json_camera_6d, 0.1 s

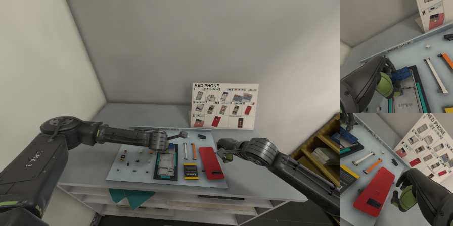R 242 204 535, -1 79 62, -7 -62 79, 5, tips 17 33 106, 18 61 108, 6 44 75, -10 40 66, -21 39 60. L -21 183 614, 15 76 63, 19 60 -77, 18, tips 17 -24 106, 17 -69 108, 6 -44 69, -10 -41 61, -21 -40 56. Base. Camera 559, 0 -79 -61
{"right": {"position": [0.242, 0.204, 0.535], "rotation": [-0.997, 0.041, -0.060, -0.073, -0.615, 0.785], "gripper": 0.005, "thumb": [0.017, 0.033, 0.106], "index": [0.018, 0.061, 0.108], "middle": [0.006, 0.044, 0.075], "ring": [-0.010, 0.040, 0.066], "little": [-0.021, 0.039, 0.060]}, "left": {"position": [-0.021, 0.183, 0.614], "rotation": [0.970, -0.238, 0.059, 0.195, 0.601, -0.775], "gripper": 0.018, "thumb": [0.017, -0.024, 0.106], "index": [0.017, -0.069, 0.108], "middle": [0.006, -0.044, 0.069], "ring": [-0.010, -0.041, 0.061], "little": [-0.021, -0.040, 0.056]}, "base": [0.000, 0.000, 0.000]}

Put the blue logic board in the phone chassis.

{"right": {"position": [0.242, 0.204, 0.536], "rotation": [-0.997, 0.041, -0.060, -0.073, -0.615, 0.786], "gripper": 0.005, "thumb": [0.018, 0.033, 0.106], "index": [0.018, 0.062, 0.108], "middle": [0.006, 0.044, 0.074], "ring": [-0.010, 0.040, 0.066], "little": [-0.022, 0.039, 0.059]}, "left": {"position": [-0.022, 0.189, 0.610], "rotation": [0.988, -0.146, -0.058, 0.044, 0.612, -0.790], "gripper": 0.003, "thumb": [0.017, -0.025, 0.106], "index": [0.018, -0.065, 0.107], "middle": [0.006, -0.044, 0.069], "ring": [-0.010, -0.041, 0.061], "little": [-0.021, -0.040, 0.056]}, "base": [0.000, 0.000, 0.000]}
